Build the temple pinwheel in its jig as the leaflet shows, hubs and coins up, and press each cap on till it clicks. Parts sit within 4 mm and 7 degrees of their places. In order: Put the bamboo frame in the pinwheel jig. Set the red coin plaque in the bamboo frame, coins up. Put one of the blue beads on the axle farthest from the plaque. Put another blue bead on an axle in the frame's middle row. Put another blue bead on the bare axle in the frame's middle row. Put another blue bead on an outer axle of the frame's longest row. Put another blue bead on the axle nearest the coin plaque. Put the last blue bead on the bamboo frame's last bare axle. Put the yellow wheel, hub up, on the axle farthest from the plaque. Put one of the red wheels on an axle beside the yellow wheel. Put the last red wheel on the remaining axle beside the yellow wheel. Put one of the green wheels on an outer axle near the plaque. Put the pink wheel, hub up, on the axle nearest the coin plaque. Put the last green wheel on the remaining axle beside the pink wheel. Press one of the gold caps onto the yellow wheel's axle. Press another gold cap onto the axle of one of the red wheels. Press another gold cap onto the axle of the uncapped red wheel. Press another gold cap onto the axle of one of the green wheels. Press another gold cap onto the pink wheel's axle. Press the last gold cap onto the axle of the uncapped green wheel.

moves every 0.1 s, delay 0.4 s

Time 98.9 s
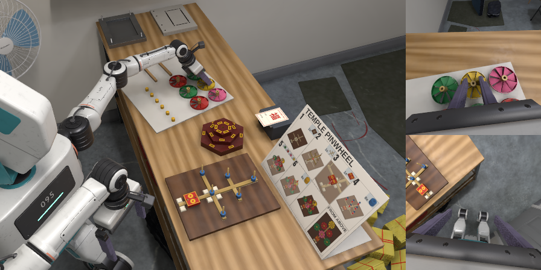C547 R442735379500600500456500410128e397680320 L499784605545585527552500414033e412721537

hold
hold
hold
hold
L500492500
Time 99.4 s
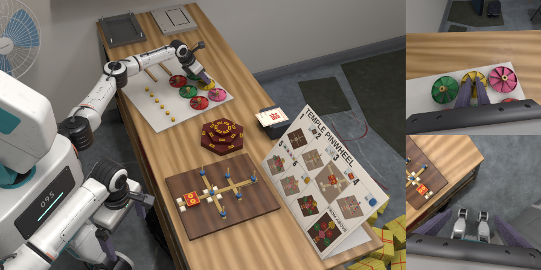C547 R442735379500600500456500410128e397680320 L499784605545585527552500414015e413721537

L500482499
L500468498
L502457495
L505455484
L509460472
L512473460501501500500
L515487451500503500500
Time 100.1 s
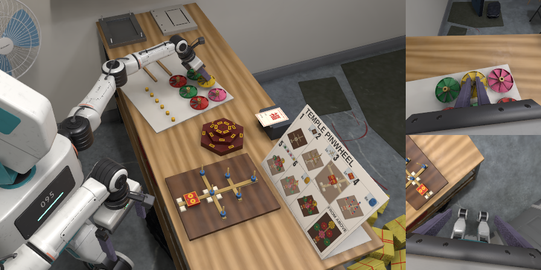C547 R442735379500600500456500410128e397680320 L499776604545585527552500414015e412720537

L516496448
L517499447499502500500
L516500447499503500500
L517501447499503500500
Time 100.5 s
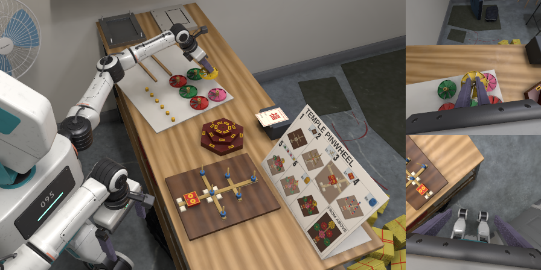C547 R442735379500600500456500410128e397680320 L503759593545585528551501414015e408716538

L517501447
L516501447499502500500e514504498
L516500447500503500500
L516500448
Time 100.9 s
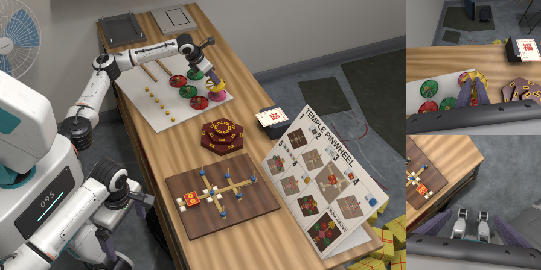C547 R442735379500600500456500410128e397680320 L509758570546585526548500412015e406714538

L516500447500502500500
L517500447499502500500
L517500447499502500500
L516501447500503500500
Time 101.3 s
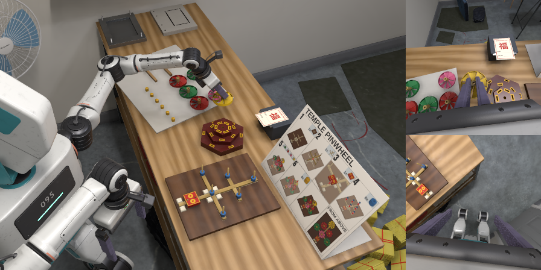C547 R442735379500600500456500410128e397680320 L516758547547585524546500411015e411715537

L516500448500503500500
L516500448
L517500448500502500500
L517500447500502500500
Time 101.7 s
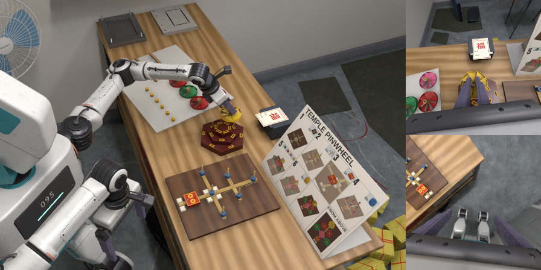C547 R442735379500600500456500410128e397680320 L523758524548585523543500410015e422717534

L516500447500502500500
L516500448500502500500e532505472
L515500451500502499500e528502472
L514502455500503499500e524503473
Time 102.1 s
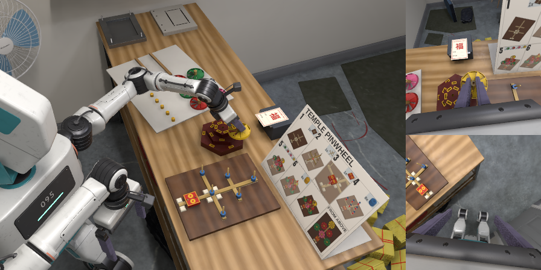C547 R442735379500600500456500410128e397680320 L530758501548585522540500408015e437721526

L511508463e519503477
L509512470
L506514481
L503515490
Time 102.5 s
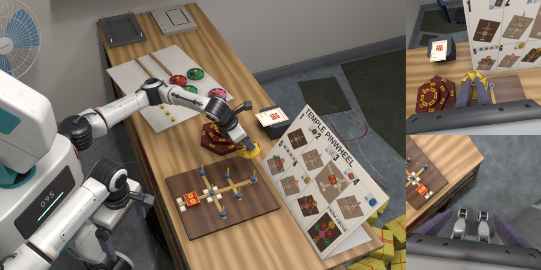C547 R442735379500600500456500410128e397680320 L537758478549585520538500407015e452723513

L501510497
hold
L500500500
hold
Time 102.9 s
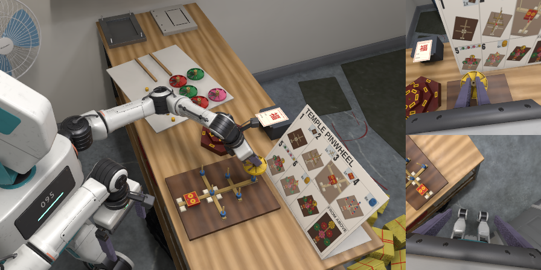C547 R442735379500600500456500410128e397680320 L541763465549585520536500407015e458725505

L500501500
L500503500500500501500
L500506501
L500508501500500501500
L500510500
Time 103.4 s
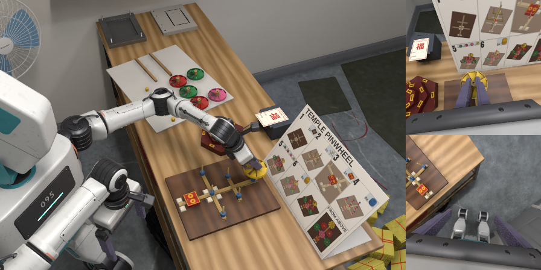C547 R442735379500600500456500410128e397680320 L541765464550585519536500407015e458726504

L500515500
L500520500
L500519500
L500514500500500500515
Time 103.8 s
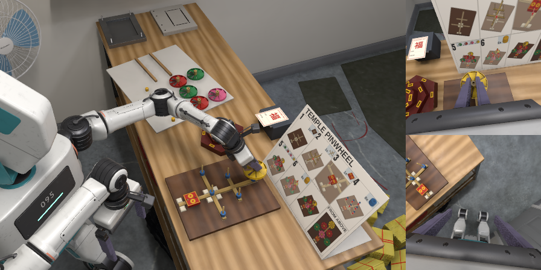C547 R442735379500600500456500410128e397680320 L541768464549585519536500407015e458727504

L500508500
hold
hold
hold
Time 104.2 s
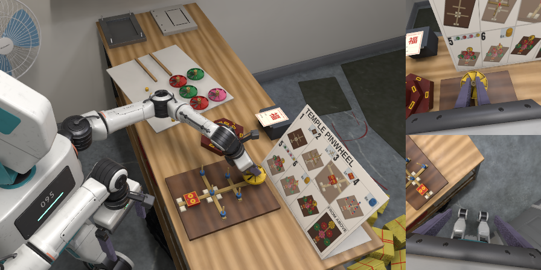C547 R442735379500600500456500410128e397680320 L541775464549585519536500407015e458729505

hold
hold
hold
L500492500
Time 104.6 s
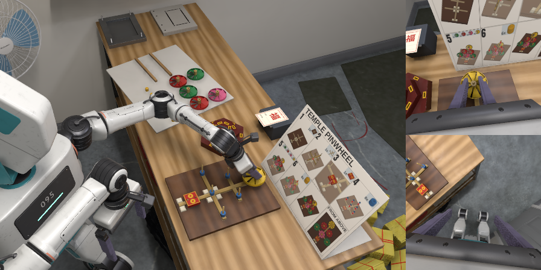C547 R442735379500600500456500410128e397680320 L541777464549585519536501407030e457730505

L500483500
L498471503
L496464508500500500503
L490472521499500502500
L484486534499500505500
L480496543498500506500
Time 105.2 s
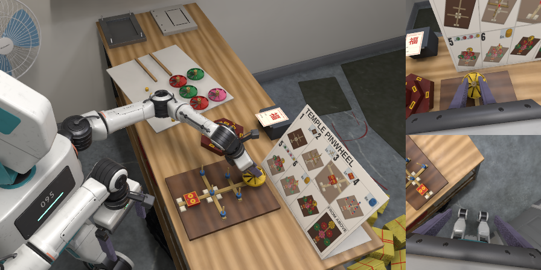C547 R442735379500600500456500410128e397680320 L541772464548585519536501407030e458729505

L477500546497500506500
L476502547498500506500
L476502547498500506500
L477502547498500506500
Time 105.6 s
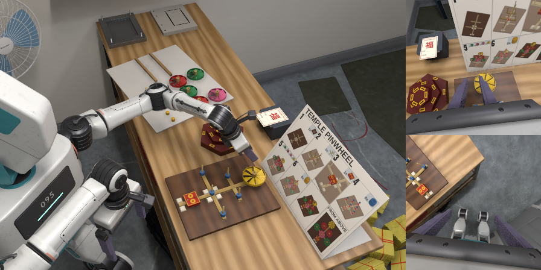C547 R442735379500600500456500410128e397680320 L536762475545588518536501407033e454725510

L477502548498500506500
L477502548497499506500
L477502548497499506500
L476502548498500506500
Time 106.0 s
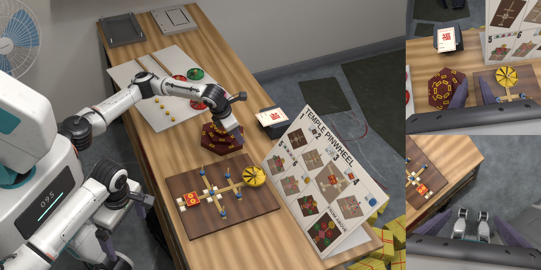C547 R442735379500600500456500410128e397680320 L526762496537592515536500407033e441722523

L476502547498500506500
L477502547498500506500e482498508
L477502548498500506500
L476502547498500506500
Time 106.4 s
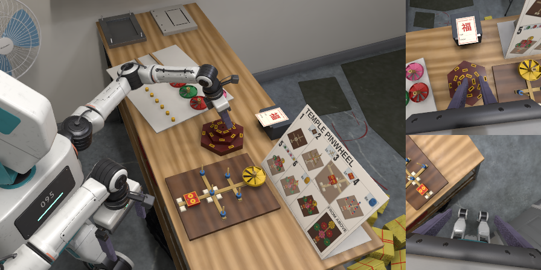C547 R442735379500600500456500410128e397680320 L516763517529595511536500407033e429718531

L476502548498500507500
L476503547497500508500
L477506546497499508500
L479511542498499507500
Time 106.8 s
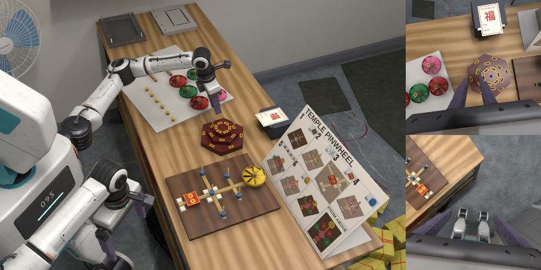C547 R442735379500600500456500410128e397680320 L506764538521598508536500407033e420717535

L481515537500500505500
L485522531
L489528525
L494526515
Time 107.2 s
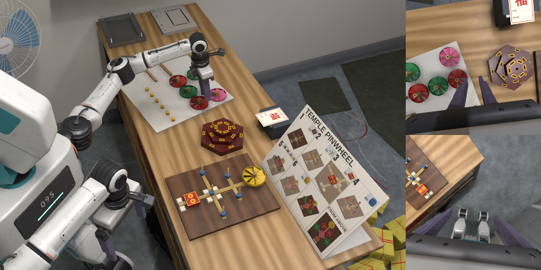C547 R442735379500600500456500410128e397680320 L496766558510599502536499407033e419716535

L498519507
L499510502
hold
hold
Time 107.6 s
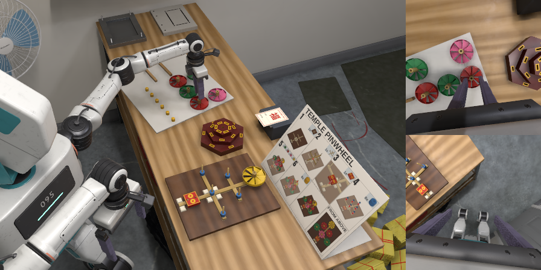C547 R442735379500600500456500410128e397680320 L490777571506600502536500407033e419716535

hold
hold
L501505500
L501509500
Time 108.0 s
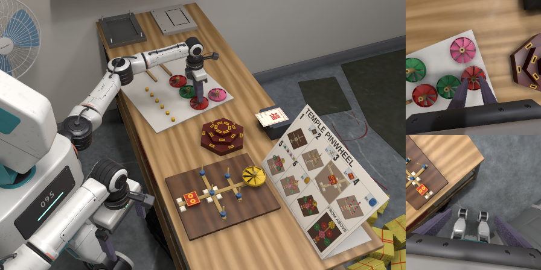C547 R442735379500600500456500410128e397680320 L489780572507600503536500407033e418716535

L501511499
L500510499
L500507500
hold
hold
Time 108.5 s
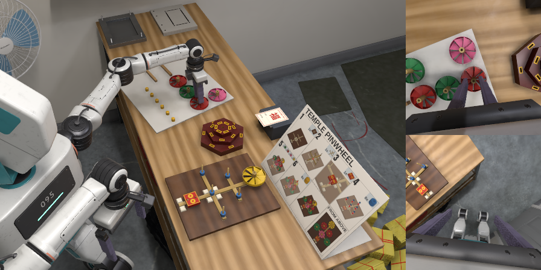C547 R442735379500600500456500410128e397680320 L490783572507600503536500407033e418716535

L500500500499500500467
hold
L500500500500500500500
hold
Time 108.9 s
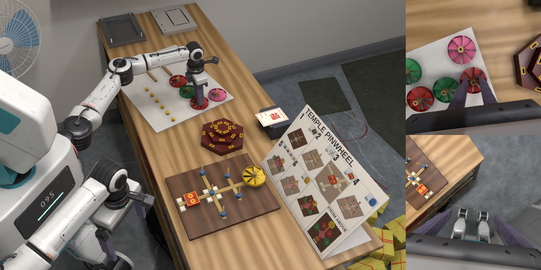C547 R442735379500600500456500410128e397680320 L490785571507600503536500407033e419717535

L500500500
hold
hold
hold
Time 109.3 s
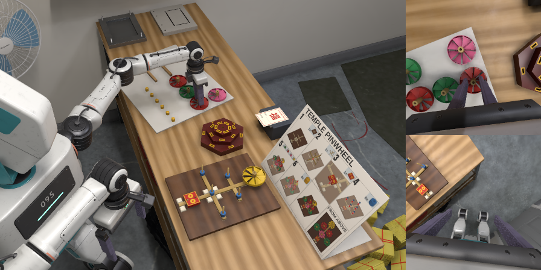C547 R442735379500600500456500410128e397680320 L490785571507600502536500407027e419717535

L500492500
L500482499
L500468498
L501457495
L504455485
L508460473
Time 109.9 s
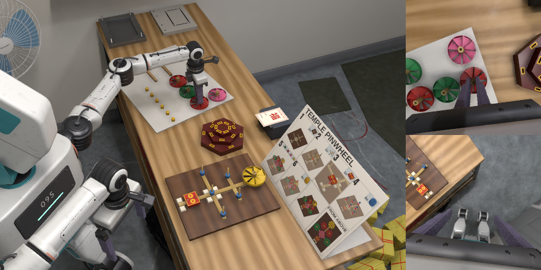C547 R442735379500600500456500410128e397680320 L490784571507600502536500407015e419716535

L512473461
L514486452
L515495448
L515499448
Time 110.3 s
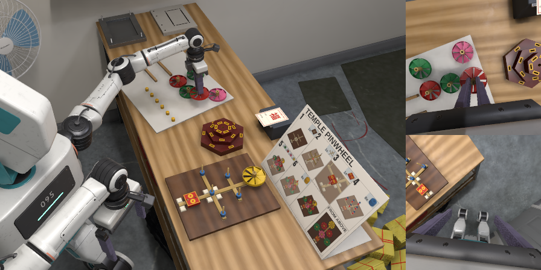C547 R442735379500600500456500410128e397680320 L490767568507600502536500407015e420715535

L515501447
L515501447
L515500448
L515500448
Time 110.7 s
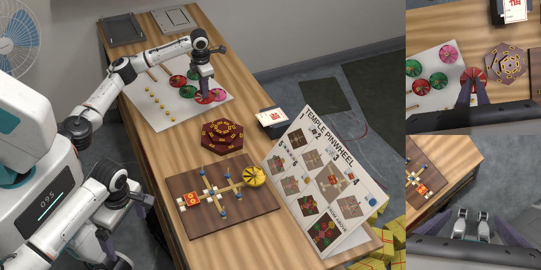C547 R442735379500600500456500410128e397680320 L496759549507600504536501407015e421716534

L515500448
L514500449
L515500449
Re500500500 L515500448e528505480
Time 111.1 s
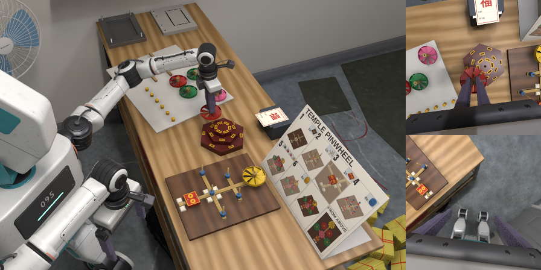C547 R442735379500600500456500410128e397680320 L502759526507600503536501407015e428717531

L515500448e528503478
L515499448
L515500449
L515500449
